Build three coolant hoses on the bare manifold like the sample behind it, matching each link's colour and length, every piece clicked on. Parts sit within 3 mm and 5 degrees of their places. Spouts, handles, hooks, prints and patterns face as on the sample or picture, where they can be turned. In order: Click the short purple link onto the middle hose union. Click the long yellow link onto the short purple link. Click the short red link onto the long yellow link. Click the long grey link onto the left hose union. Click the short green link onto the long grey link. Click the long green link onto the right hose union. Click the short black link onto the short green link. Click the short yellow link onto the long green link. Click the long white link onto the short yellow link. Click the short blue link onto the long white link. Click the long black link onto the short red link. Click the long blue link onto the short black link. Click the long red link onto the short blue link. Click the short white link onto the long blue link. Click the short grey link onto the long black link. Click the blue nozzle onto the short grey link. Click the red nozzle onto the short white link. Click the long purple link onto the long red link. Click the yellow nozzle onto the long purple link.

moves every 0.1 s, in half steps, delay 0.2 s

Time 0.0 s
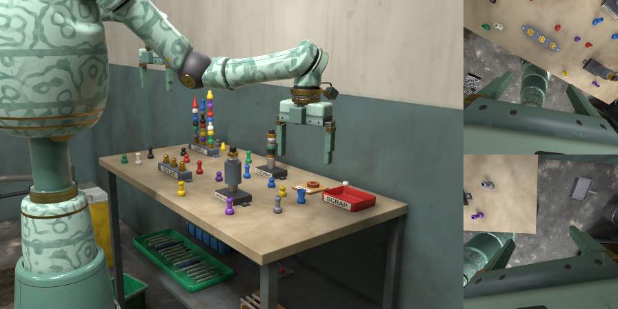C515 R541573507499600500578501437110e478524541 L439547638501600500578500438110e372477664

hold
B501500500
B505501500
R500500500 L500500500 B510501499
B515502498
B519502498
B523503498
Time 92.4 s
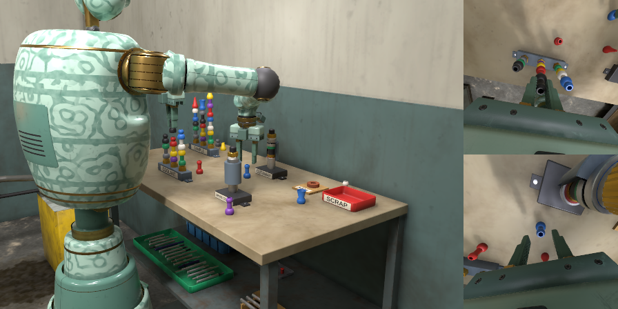C515 R513613646500600500591500459044e522538577 L448583655499600500558500419018e392522700

R498520499 L498520499
R500508500
hold
R500500500
hold
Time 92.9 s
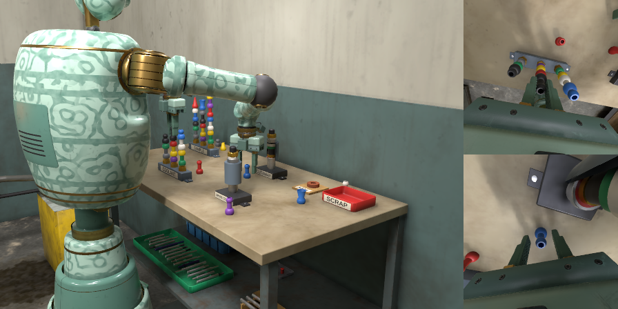C515 R513621646500600500591500459044e521542578 L448589655499600500558500419018e392526700

L497506500
L497512500
L499518502499500502500
L499520502
hold
L497512500
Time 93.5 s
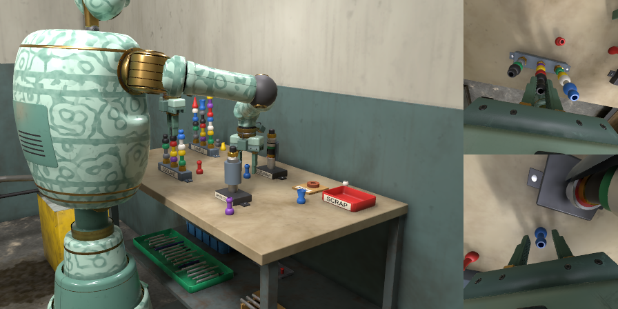C515 R513621646500600500591500458044e521542578 L448589655499600499558500419018e392526700

L497506500500500500500
hold
hold
hold
hold
R500500500500500500460 L500506500500500500526
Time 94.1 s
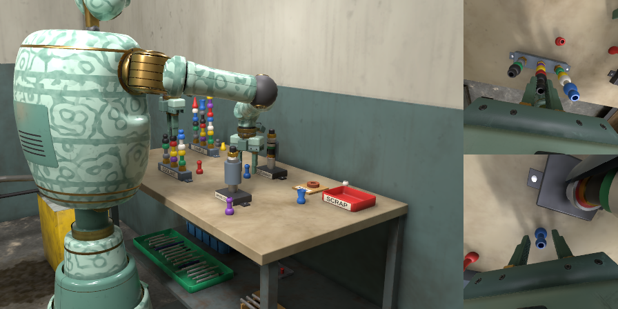C515 R513621646500600500591500458044e521542578 L448589655500600499558499419018e392526700

R500500500500500500460
R500500500500500500465
hold
R497494500 L498494499
R495476503 L497478500
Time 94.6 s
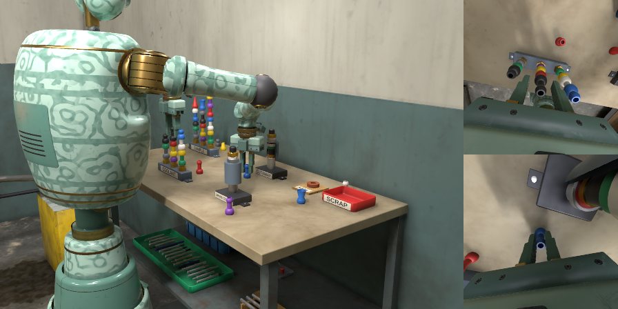C515 R513621646500600500591500458018e521542578 L448590655500600499558499419044e392527700

R488456508 L496458502
R470438519 L493438505e489460504
R448432532 L488424508e483452504
R431436546 L473422522e465448510
R420444556 L457430534e449452514
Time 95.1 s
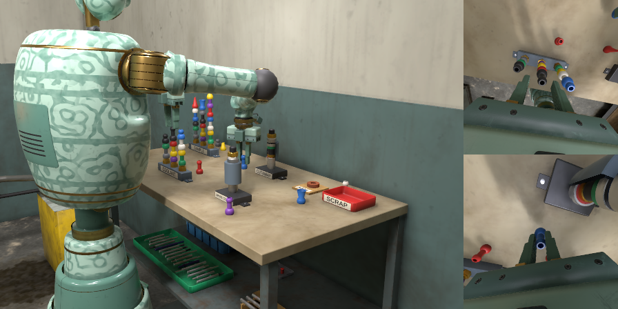C515 R509611649500600500591500458018e522538579 L447581656500600499558499419044e391521700

R412450556 L441458547e429474521
R409456554 L429486558e411498526
R407458547 L424508561e404516526
R402458540 L424518561502500501500e404522520
R399456529 L424520561e402524513
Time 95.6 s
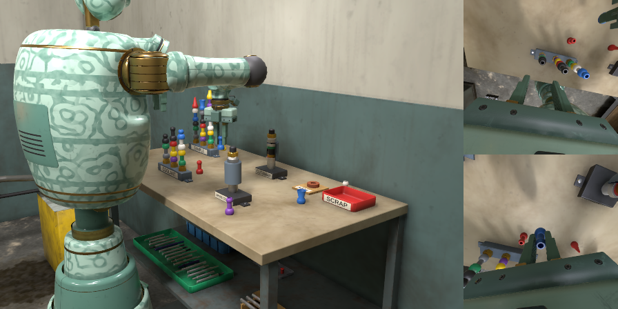C515 R487598662500600500591500458018e515529595 L434569667500600499558499419044e375513705

R398456520 L422520560e400526506
R396458511 L422522560
R395458505 L425520559
R397460501500500500500 L429518558
R400462496 L433518553
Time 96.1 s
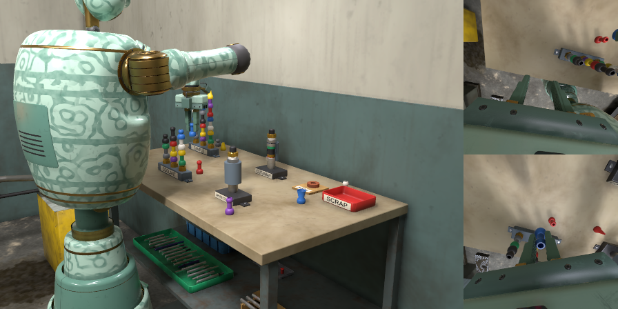C515 R461587669500600500591500458018e503521609 L414575683500600500558500419044e348520708

R416468496 L442516545
R436476498 L454512535
R466486500 L475506520
hold
hold
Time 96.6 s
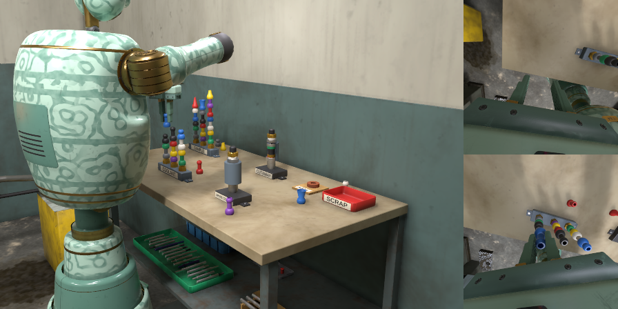C515 R439579668500600500591500459018e491513618 L399579695500600500558500419044e328524704

hold
hold
hold
R497522497
R497542497
R497546497
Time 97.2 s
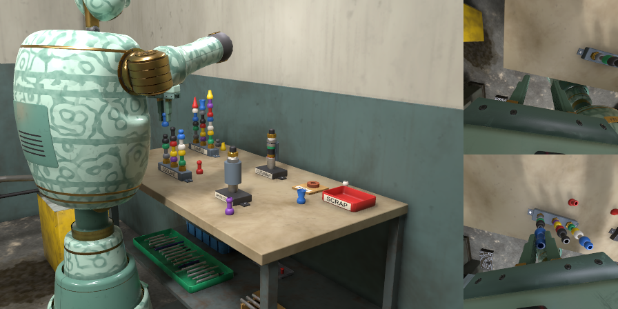C515 R439579668500600500591500459018e490513618 L399579696500600500558500419044e327525703

R501534498e503530503
R501526498
R501520498
hold
R498506499
